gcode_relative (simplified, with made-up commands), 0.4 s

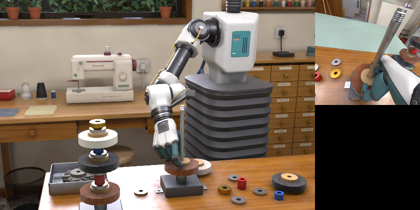R 581 -468 83, 20 36 -91, 88 -48 0, 29, tips 16 18 108, 16 78 108, 6 45 63, -10 42 56, -22 42 51. Base. Camera 1610 -899 551, -92 31 -25, 32 95 0

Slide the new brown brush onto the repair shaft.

G91 G1 X0.1 Y0.3 Z2.9 A0.0 B0.0 C0.0 S33.8
M100 (thumb) 0.3 -2.4 1.3
M100 (index) -0.2 2.0 1.9
